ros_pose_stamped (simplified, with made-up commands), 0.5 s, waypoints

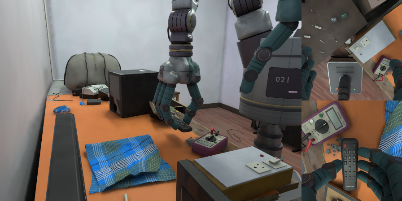R 533 -426 851, 0 -1 -100, 63 -78 1, 38, tips 0 -39 232, 37 27 234, 0 27 234, -37 27 235. L 717 -98 1028, 0 0 -100, 0 -100 0, 202, tips 0 120 232, 37 -117 234, 0 -117 234, -37 -117 234. Camera 1294 -272 1117, -92 -32 -25, -33 94 0
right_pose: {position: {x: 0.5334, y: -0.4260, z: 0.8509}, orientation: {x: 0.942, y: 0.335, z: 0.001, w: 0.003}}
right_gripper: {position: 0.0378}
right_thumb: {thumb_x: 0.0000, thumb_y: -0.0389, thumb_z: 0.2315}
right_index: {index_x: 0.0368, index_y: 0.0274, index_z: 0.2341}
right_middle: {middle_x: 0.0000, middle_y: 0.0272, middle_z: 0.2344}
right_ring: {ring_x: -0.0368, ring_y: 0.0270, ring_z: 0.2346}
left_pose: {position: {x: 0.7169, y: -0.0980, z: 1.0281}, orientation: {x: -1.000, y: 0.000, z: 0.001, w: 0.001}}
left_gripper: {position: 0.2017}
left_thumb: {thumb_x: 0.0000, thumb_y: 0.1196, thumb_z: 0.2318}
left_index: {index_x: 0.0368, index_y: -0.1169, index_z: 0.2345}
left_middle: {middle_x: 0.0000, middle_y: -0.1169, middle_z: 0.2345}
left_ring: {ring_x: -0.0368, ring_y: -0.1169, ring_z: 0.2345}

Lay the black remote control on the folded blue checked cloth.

right_pose: {position: {x: 0.7096, y: -0.5100, z: 0.8477}, orientation: {x: 0.923, y: 0.385, z: 0.002, w: 0.004}}
right_gripper: {position: 0.0233}
right_thumb: {thumb_x: 0.0000, thumb_y: -0.0272, thumb_z: 0.2287}
right_index: {index_x: 0.0369, index_y: 0.0224, index_z: 0.2325}
right_middle: {middle_x: 0.0000, middle_y: 0.0218, middle_z: 0.2324}
right_ring: {ring_x: -0.0369, ring_y: 0.0220, ring_z: 0.2332}
left_pose: {position: {x: 0.7170, y: -0.0983, z: 1.0278}, orientation: {x: -1.000, y: 0.000, z: 0.000, w: 0.000}}
